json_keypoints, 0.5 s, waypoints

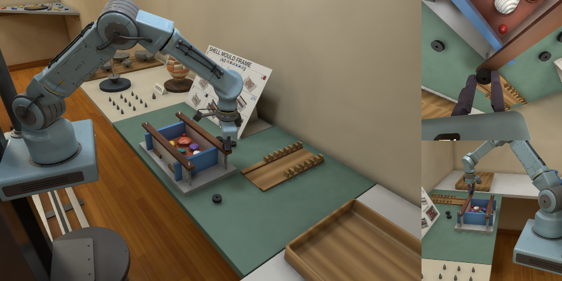R 595 -219 127, 0 1 -100, 25 97 0, 27. Base. Camera 265 -962 657, 29 78 -55, 94 -35 0
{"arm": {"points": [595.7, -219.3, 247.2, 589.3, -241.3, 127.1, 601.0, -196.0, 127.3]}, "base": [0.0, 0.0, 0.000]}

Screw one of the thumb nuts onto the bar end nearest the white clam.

{"arm": {"points": [606.8, -230.8, 244.1, 596.3, -232.5, 124.1, 615.9, -228.8, 124.0]}, "base": [0.0, 0.1, 0.000]}
